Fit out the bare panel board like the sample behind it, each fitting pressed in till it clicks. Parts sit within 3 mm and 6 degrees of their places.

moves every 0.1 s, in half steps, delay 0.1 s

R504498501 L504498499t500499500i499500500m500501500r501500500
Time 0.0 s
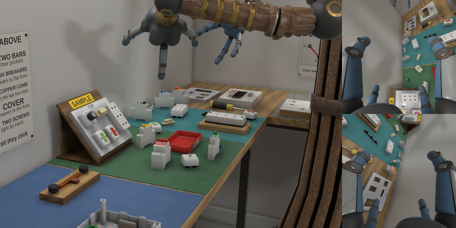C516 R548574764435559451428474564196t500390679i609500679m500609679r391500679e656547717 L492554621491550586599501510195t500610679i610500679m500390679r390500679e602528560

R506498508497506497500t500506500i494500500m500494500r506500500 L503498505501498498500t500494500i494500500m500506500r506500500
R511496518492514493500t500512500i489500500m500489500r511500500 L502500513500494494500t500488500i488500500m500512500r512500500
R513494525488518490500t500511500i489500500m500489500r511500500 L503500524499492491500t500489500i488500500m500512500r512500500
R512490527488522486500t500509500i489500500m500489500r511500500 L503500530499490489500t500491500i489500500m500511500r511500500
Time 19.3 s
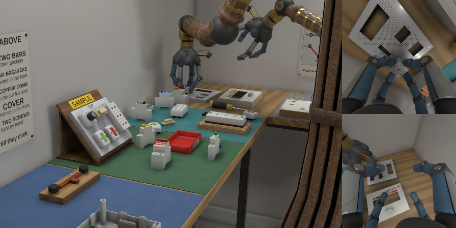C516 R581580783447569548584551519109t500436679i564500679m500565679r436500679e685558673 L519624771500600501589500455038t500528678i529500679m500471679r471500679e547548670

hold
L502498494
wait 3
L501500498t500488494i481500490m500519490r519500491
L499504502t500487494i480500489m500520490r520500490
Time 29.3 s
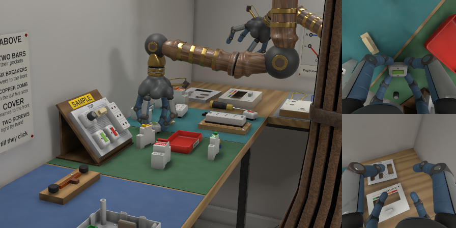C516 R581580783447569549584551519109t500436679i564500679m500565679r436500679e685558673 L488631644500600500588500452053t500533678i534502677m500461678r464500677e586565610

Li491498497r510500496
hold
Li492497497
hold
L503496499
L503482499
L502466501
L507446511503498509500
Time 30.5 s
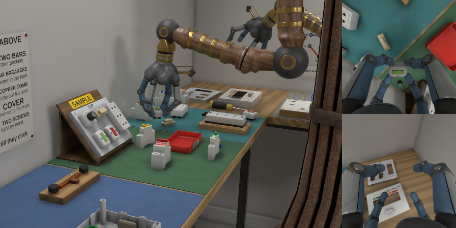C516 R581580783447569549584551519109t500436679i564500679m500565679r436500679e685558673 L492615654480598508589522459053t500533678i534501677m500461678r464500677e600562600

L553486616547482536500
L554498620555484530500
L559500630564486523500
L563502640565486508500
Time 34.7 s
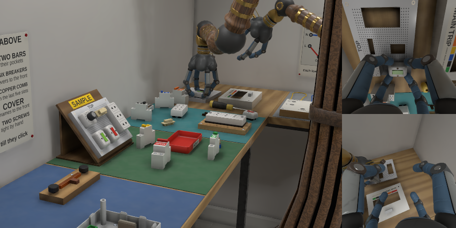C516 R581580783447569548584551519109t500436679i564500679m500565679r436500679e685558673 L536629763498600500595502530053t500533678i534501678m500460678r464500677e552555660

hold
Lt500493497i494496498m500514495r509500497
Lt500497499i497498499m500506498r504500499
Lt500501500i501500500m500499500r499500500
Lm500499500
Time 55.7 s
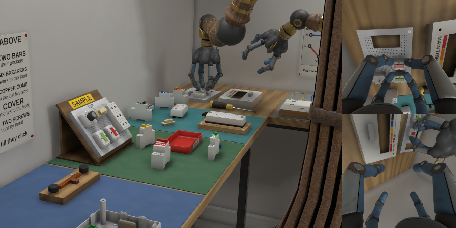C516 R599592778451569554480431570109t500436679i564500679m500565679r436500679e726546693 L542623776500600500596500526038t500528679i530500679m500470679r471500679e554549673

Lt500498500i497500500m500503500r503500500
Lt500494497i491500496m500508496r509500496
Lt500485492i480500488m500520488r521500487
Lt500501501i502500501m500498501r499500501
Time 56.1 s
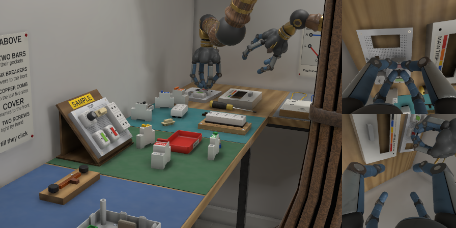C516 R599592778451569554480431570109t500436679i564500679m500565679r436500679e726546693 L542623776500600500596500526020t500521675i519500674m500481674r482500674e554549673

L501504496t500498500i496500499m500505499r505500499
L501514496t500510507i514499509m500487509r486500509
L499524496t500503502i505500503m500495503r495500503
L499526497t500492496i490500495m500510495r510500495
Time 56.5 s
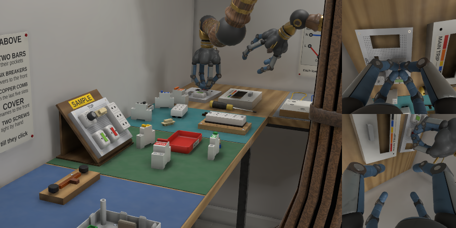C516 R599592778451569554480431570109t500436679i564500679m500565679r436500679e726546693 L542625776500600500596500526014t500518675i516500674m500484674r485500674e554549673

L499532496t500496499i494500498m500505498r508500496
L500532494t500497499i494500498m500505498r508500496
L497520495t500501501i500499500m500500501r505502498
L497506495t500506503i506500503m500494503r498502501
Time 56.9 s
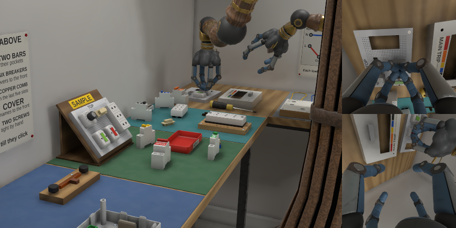C516 R599592778451569554480431570109t500436679i564500679m500565679r436500679e726546693 L542626776500600500596500526006t500514673i511500672m500489672r485498674e554549673

L497494495t500511505i514500506m500486506r490502504
L499484496t500513506i516500507m500484507r487502505
L501482496t500512505i515499506m501484506
Lt500505502m501492503r494500502
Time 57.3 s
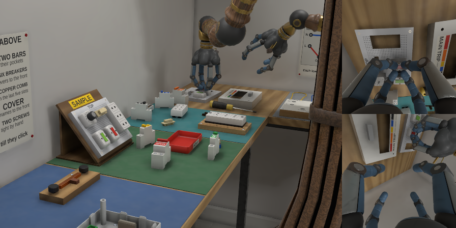C516 R599592778451569553479431570109t500436679i564500679m500565679r436500679e726546693 L541624776500600499596500526030t500525678i524501678m500476678r476500678e554549672

Lt500501500i502500501m500498501
Lm500501500
hold
hold
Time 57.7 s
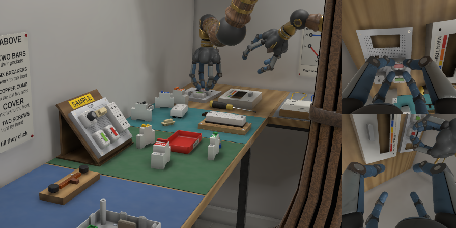C516 R599592778451569554480431570109t500436679i564500679m500565679r436500679e726546693 L542623776500600500596500526036t500528679i528500679m500472679r472500679e554549673

L499482496
L501462496
L501440498502500501500
L497424495504500501500t500502500i502500500m500498500r498500500
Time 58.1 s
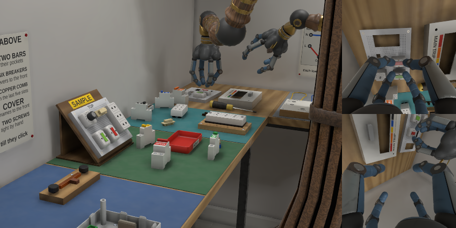C516 R599592778451569553480431570109t500436679i564500679m500565679r436500679e726546693 L542616776500600500596500526036t500528679i528500679m500472679r472500679e554550672

L489418482515500505500t500504500i503500500m500496500r496500500
L477424467527498509500t500503500r497500500
L466448449534496511500m500498500
L455470437537496514500
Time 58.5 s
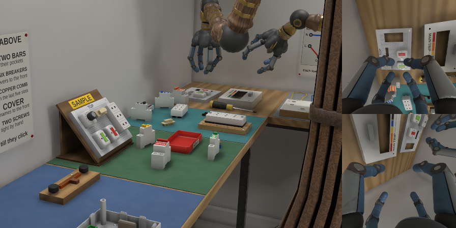C516 R599592778451569553480431570109t500436679i564500679m500565679r436500679e726546693 L537600770494598518596500528043t500531679i531500679m500469679r469500679e557557658

L450484432539496517500
L450492434538496518500
L449500436536494520500
L450502434536494520500
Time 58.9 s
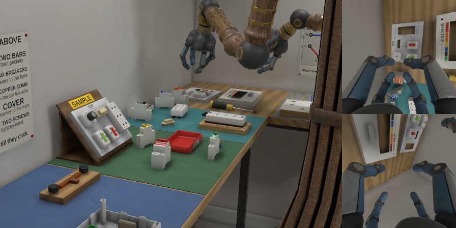C516 R599592778451569554480431570109t500436679i564500679m500565679r436500679e726546693 L525598757482588544595504532043t500531679i531500679m500469679r469500679e574565633

L444502425536492524500
L433504414536490531500e597496388
L424502404526488529500e574490406
L417500398507488523500e546492441
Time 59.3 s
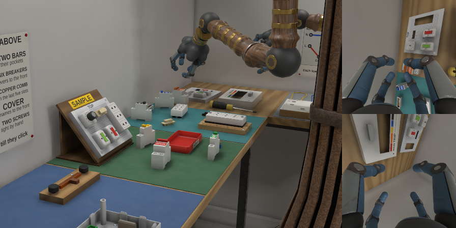C516 R599592778451569553480431570109t500436679i564500679m500565679r436500679e726546693 L510597740464570562591513539043t500531679i531500679m500469679r469500679e592565611

L414508401484486510500
L417520411463486492500
L421536418448486479500
L427558426444488472500
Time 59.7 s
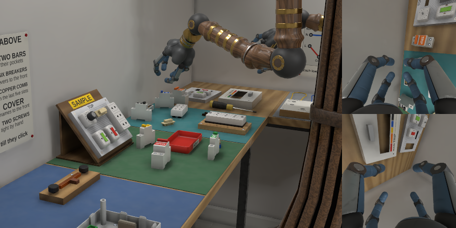C516 R599592778451569554480431570109t500436679i564500679m500565679r436500679e726546693 L492602720461583541588520544043t500531679i531500679m500469679r469500679e587566615

L437572436450490467500
L451572449460492468500
L465562464470494476500
L480548477480496483500
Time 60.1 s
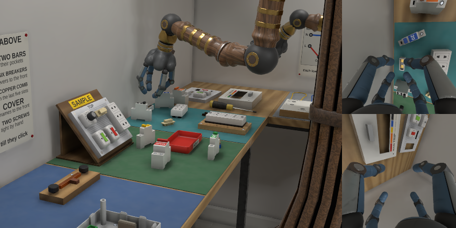C516 R599592778451569553479431570109t500436679i564500679m500565679r436500679e726546693 L481618708479597511589514543043t500531679i531500679m500469679r469500679e571565629

L492532487488498490500
L498518493495500496500
hold
L501502498
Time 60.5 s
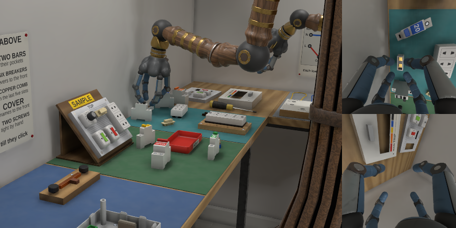C516 R599592778451569554480431570109t500436679i564500679m500565679r436500679e726546693 L480623706483598506589512543043t500531679i531500679m500469679r469500679e568565631

hold
hold
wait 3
L502498501
hold
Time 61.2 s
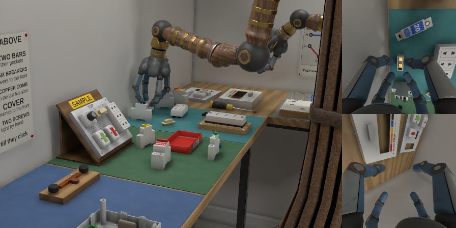C516 R599592778451569554480431570109t500436679i564500679m500565679r436500679e726546693 L480623706483598506589513543043t500531679i531500679m500469679r469500679e568565631

L503500499
hold
hold
hold
L500502500
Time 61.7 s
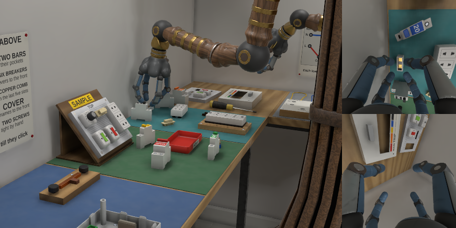C516 R599592778451569554480431570109t500436679i564500679m500565679r436500679e726546693 L480623706483598506589513543043t500531679i531500679m500469679r469500679e568565631

L500508500
L502510501
L502510501
L500508500501500498500
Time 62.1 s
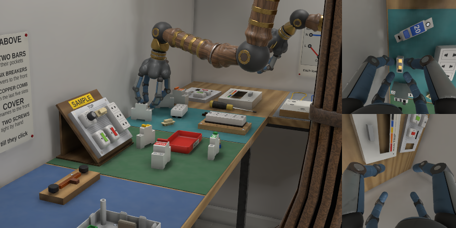C516 R599592778451569554480431570109t500436679i564500679m500565679r436500679e726546693 L480626707483598506589513543043t500531679i531500679m500469679r469500679e568565631

L500510500
L501510498500500500500
L503510499t500498500i498500500m500502500r501500500
L503508499t500497499i495500498m500504498r503500499
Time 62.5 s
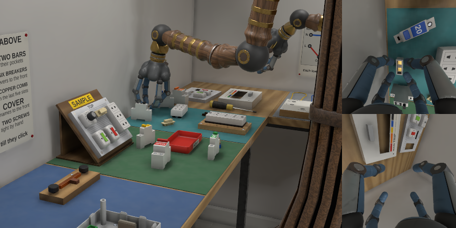C516 R599592778451569554480431570109t500436679i564500679m500565679r436500679e726546693 L480628707484599506590512543042t500531679i531500679m500469679r469500679e568565631

L501508498t500499500i498500500m500502500r501500500
Lt500499500r501500500
hold
Lt500499500i498500500m500501500r501500500
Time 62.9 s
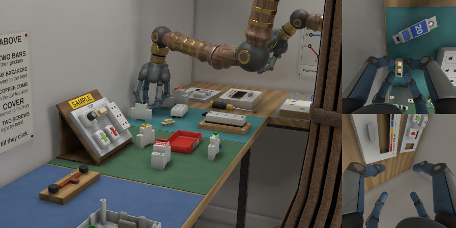C516 R599592778451569554480431570109t500436679i564500679m500565679r436500679e726546693 L480629707484599506590512543039t500529679i529500679m500471679r470500679e568565631

Lt500495500i494500500m500505500r504500500
Lm500505500r504500500
Lt500499500i499500499m500505500r505500500
Lt500498499i496500498m500503499r502500499
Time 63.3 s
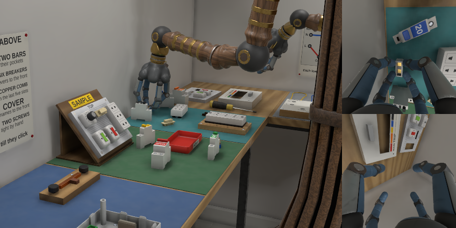C516 R599592778451569554480431570109t500436679i564500679m500565679r436500679e726546693 L480629707484599506590512543033t500526680i526500680m500474680r473500679e568565631

Lt500494497i490501495m500508496r507500496
Lt500490495i485501493m499513493r512500494
Lt500489494i484501492m499514492r514499493
Lt500490495i485502493
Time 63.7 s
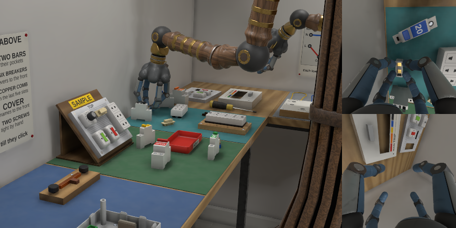C516 R599592778451569554480431570109t500436679i564500679m500565679r436500679e726546693 L480629707484599506590512543028t500525678i524498678m501477678r475501678e568565631

Li486503493m499512494
hold
Li486504493m498511495r512497494
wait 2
L503486499501500503500i486505493m497511494
L504468501505500504500
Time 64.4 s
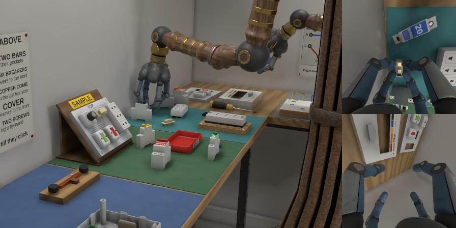C516 R599592778451569554480431570109t500436679i564500679m500565679r436500679e726546693 L480629707484598506589512543028t500524678i523498678m501477678r475501678e568565631

L513444517515502513500i486506493r512496494
L526424536526504523500
L544412560540506532500
L557410583550510535500i486507493m496510495
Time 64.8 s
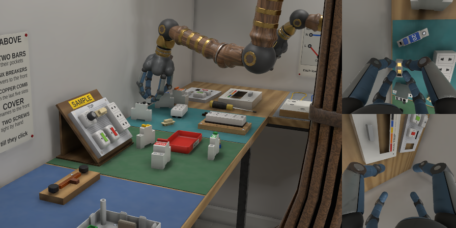C516 R599592778451569554480431570109t500436679i564500679m500565679r436500679e726546693 L484616713472594521589517543027t500525678i523499678m501477677r475501678e578566623

L566420597555512532500
L566434603559512527500
L563460604550514516500
L563484604534514507500
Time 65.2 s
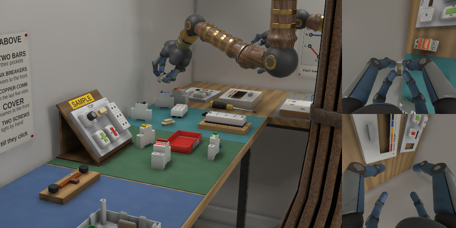C516 R599592778451569554480431570109t500436679i564500679m500565679r436500679e726546693 L497599736458571556588518543028t500525678i523499678m501477677r475501678e589566614

L564494609511512493500
L561496610487510483500i486508493m495510495r512495494
L554506601469508480500
L548516587462506480500
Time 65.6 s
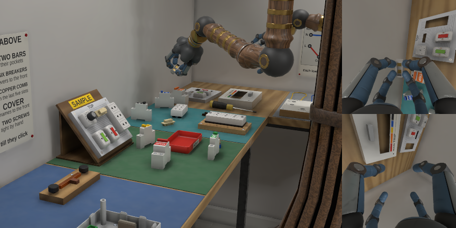C516 R599592778451569554480431570109t500436679i564500679m500565679r436500679e726546693 L511598760467573560592511537028t500525678i523499678m501477677r475501678e577566629

L543522577460504481500
L539536569459504485500
L536552564458504487500
L534560557460502487500
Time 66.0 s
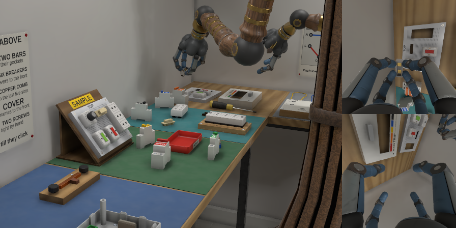C516 R599592778451569554480431570109t500436679i564500679m500565679r436500679e726546693 L520607776478591535595511531028t500525678i523499678m501477677r475501678e561559655

L526562550466500489500
L519558538473500493500i486509493m494509496r512494494
L514546521480502496500
L508530509490502497500
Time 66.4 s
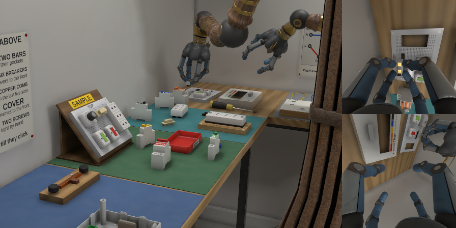C516 R599592778451569554480431570109t500436679i564500679m500565679r436500679e726546693 L526621786484598511595512528028t500525678i524499678m501477678r475501678e555548676

L504516501499500497500
L501506496501500498500
hold
hold
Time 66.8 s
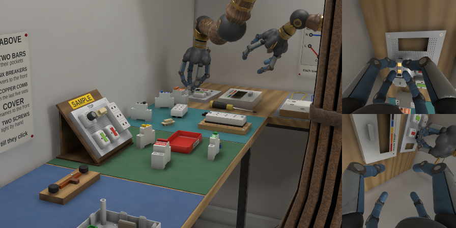C516 R599592778451569554480431570109t500436679i564500679m500565679r436500679e726546693 L527624786485599508596512527028t500525678i524499678m501477678r475501678e555546678

hold
hold
L501498498t501490495m493510495r512494494
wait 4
L499498496
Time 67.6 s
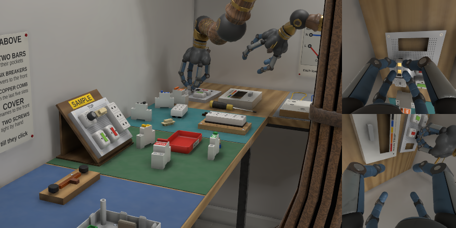C516 R599592778451569554480431570109t500436679i564500679m500565679r436500679e726546693 L527624786486599508596512527028t500525678i524499678m501477678r475501678e555546678

hold
hold
Lt501490495m492509496r512493494
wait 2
L501500498
L500504500502498501500
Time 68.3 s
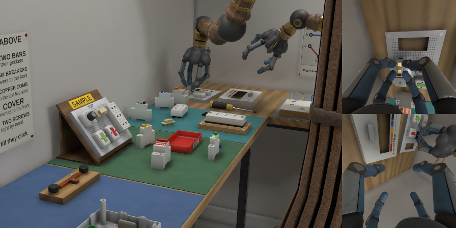C516 R599592778451569554480431570109t500436679i564500679m500565679r436500679e726546693 L527624786486599508596512527028t500525678i524499678m501477678r475501678e555547678

L500508500
L501510498
L501510498
L501508498
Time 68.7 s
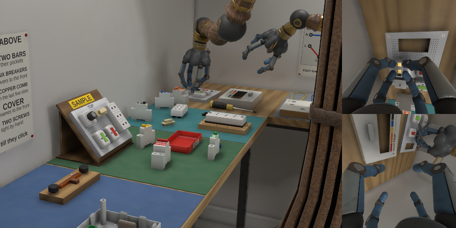C516 R599592778451569554480431570109t500436679i564500679m500565679r436500679e726546693 L527626787485599509595512528028t500525678i524499678m501477678r475501678e555546678

L499508496
L499508496
hold
hold
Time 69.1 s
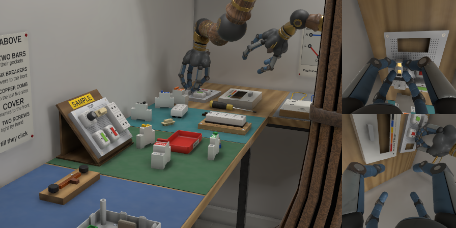C516 R599592778451569554480431570109t500436679i564500679m500565679r436500679e726546693 L527627787485598509595512528028t500525678i524499678m501477678r475501678e555546678

L501508496t501483490i476509486m492520488r522493487
L501514496t501474483i464508475m493533478r535493476
L499522496t501472482i461508473m493535476r537493474
L499528496t501472482m492534477r537493474
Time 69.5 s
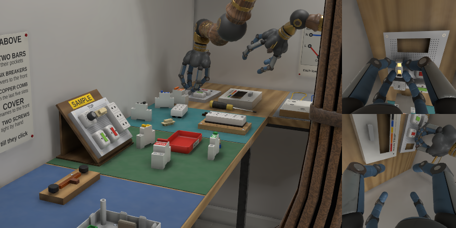C516 R599592778451569554480431570109t500436679i564500679m500565679r436500679e726546693 L527628787485598509595512528025t500523677i522498677m501479676r477502676e555546678

L497528497t501474484i468517478m486530480r529487480
L497524495t501477485i468521477m485531478r522481484
Lt500480488i466509476m493534476r523492484
Lt500485491i473505482m496527482r517496488
